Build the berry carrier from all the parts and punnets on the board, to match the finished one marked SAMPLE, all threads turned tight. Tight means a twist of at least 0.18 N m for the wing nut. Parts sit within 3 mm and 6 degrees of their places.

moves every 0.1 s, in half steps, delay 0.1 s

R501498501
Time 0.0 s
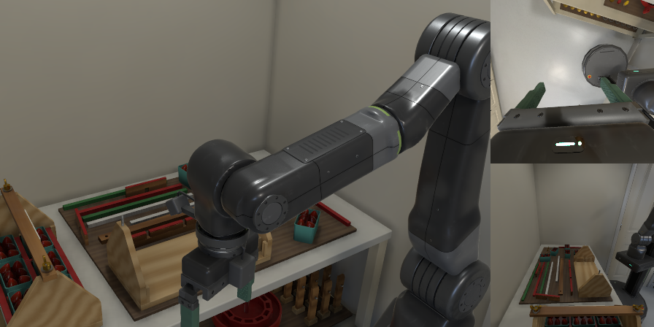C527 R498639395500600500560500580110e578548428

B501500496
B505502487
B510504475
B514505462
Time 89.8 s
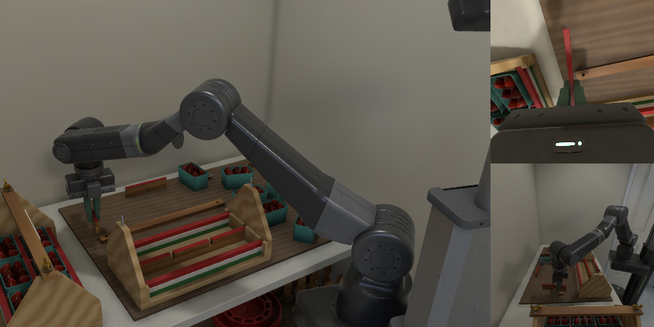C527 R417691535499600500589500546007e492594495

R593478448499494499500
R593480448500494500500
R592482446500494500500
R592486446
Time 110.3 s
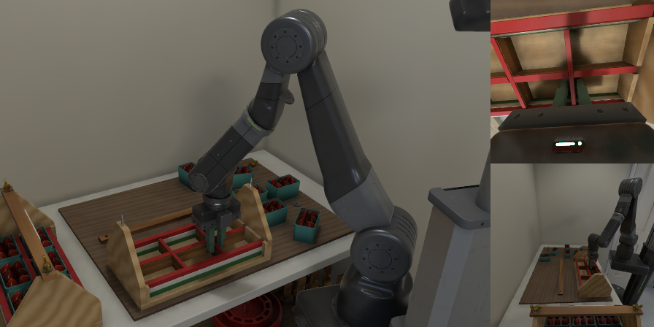C527 R493697520500600500583500556018e527560489

R504432502500526500540
R504426504500532500540
R507422507500536500540
R512420511500536500540
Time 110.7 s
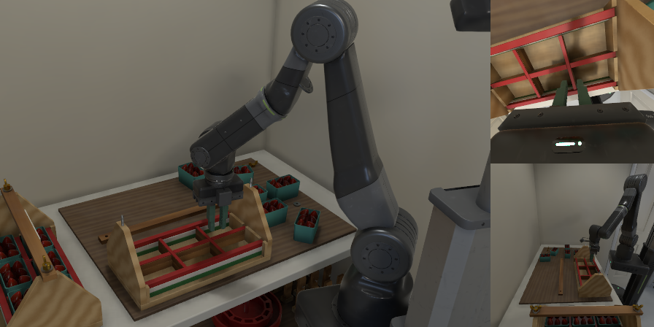C527 R494682521500600500592500538018e539553484

R513422515500536500540
R520428522500536500539
R525434531500534500500
R533444543499534499500
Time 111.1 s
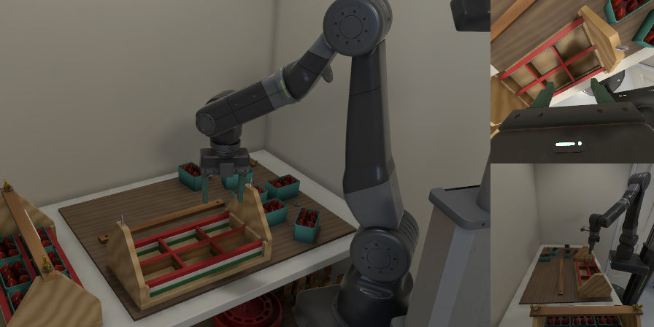C527 R497665525499600500599501511072e552548480

R540458550499536499500
R545480556500536500500
R548496562500536500500
R548514562501536499500
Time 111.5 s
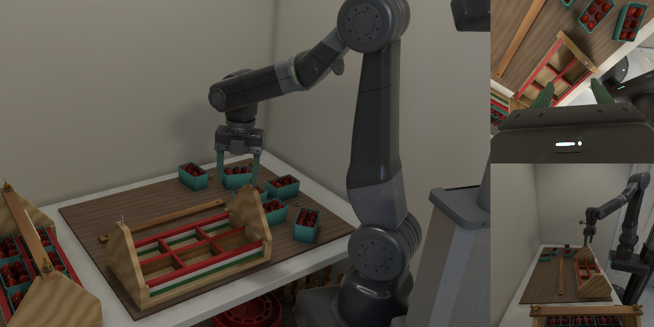C527 R506658537499600499599501484072e559547480

R545526559501534499500
R544534555501534499500
R543540553500536500500
R541546552500536500500
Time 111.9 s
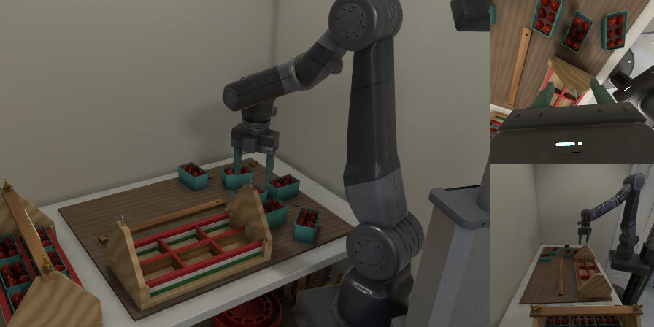C527 R516664550500600500590500457072e557548487

R539550549501536499500
R536552546501536499500
R536554543503534500500
R532558538503534500500
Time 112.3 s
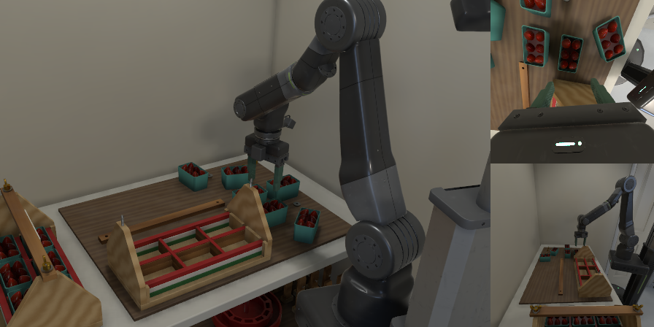C527 R524675561500600499575500434072e553552499

R528558534500534500500
R519548524500526500500
R511534512501518499500
R506518503501510499500
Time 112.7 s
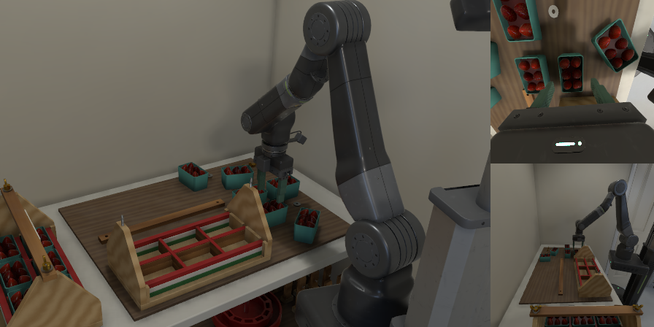C527 R529687567500600499559500419072e549558510

R503504500
hold
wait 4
R502498496
hold
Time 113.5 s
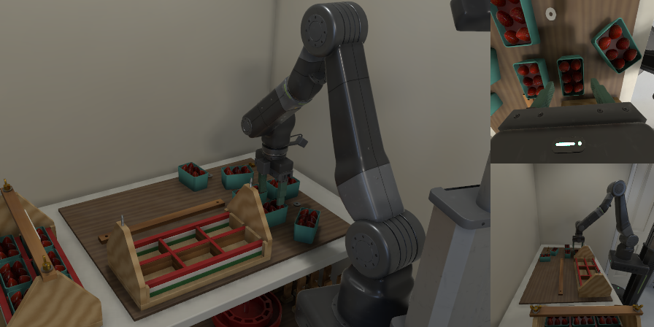C527 R530689568500600500556500417072e548559512

hold
hold
R500516500
R500532500
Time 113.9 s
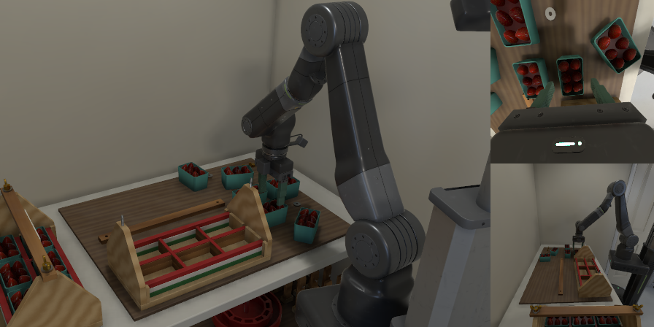C527 R530689568500600500556500417072e548559511

R500534500
R499528499501500501500
R500524497
R501520499
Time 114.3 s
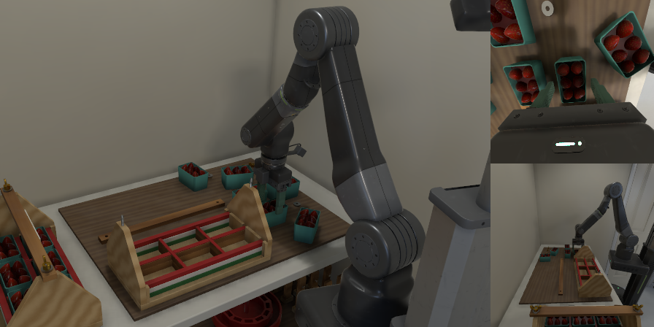C527 R529696568500600500556500417072e545562516

R501512499
hold
hold
R501498499500500500479
hold
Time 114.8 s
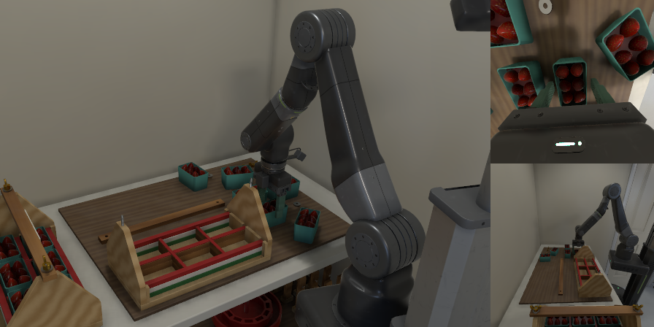C527 R529699568500600500556500417072e544563518

hold
hold
hold
R501498499
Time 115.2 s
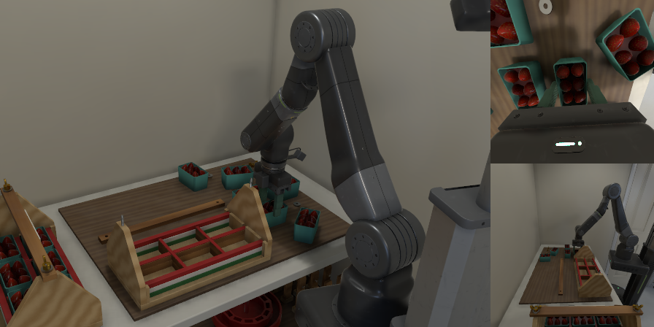C527 R529699568500600500556500417055e544563518

hold
R501498499500500500495
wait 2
R501474499
R501446499
R501422499
R501406499
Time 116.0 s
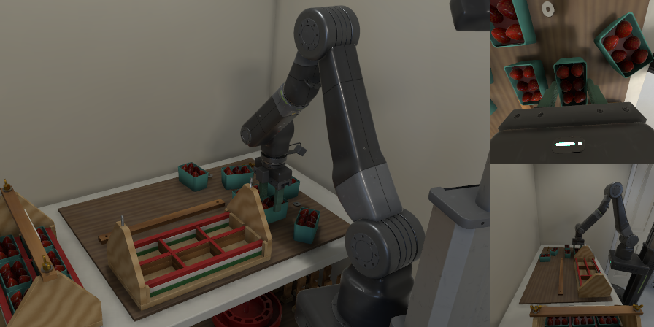C527 R529693568500600500556500417054e546561514

R501398499
R501394499
R500396497
R495400494
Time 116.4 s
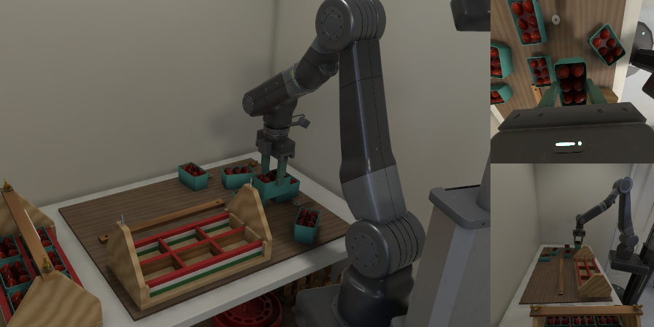C527 R529671568500600500556500417054e555553502

R478416482
R461436468
R439458453
R422476444
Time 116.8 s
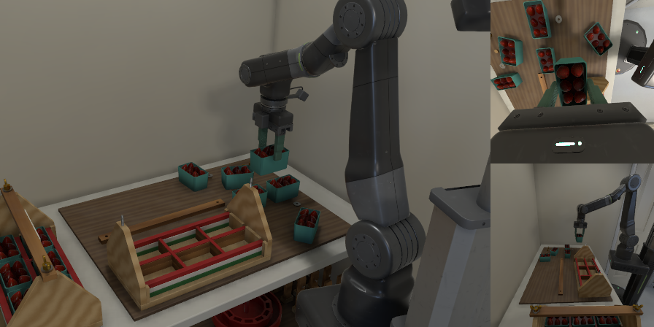C527 R525653564500600500556500417054e560549491

R417492438
R417502438
R417510438
R417516438
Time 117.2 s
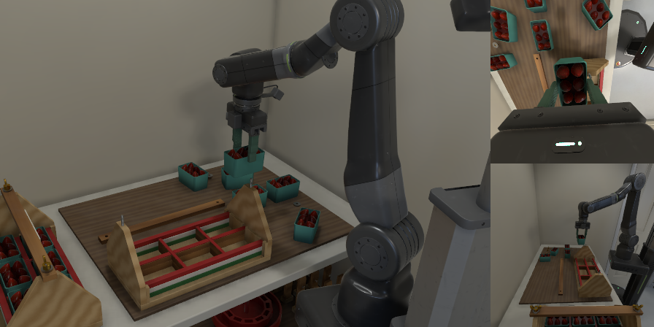C527 R507650551501600500556500417054e557548486

R417520438
R417524438
R418528439
R419530441
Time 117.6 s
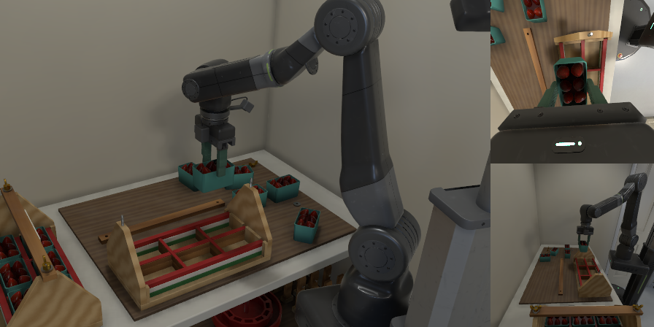C527 R488655537501600500556500417054e548550484

R421534442
R421538442
R424542442
R425544444
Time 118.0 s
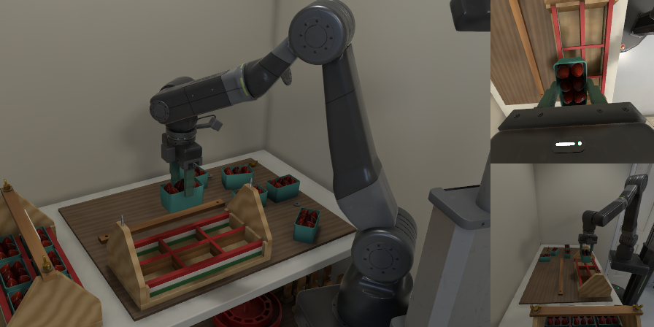C527 R470662524501600500556500417054e536554483

R429552448
R437556454
R459554470
R481544485
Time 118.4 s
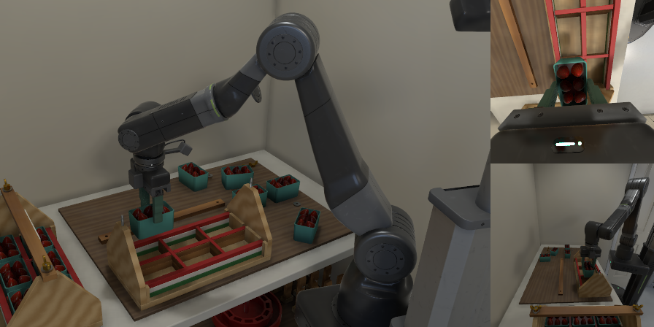C527 R454673513501600500556500417054e522561480

R495524494
hold
hold
hold
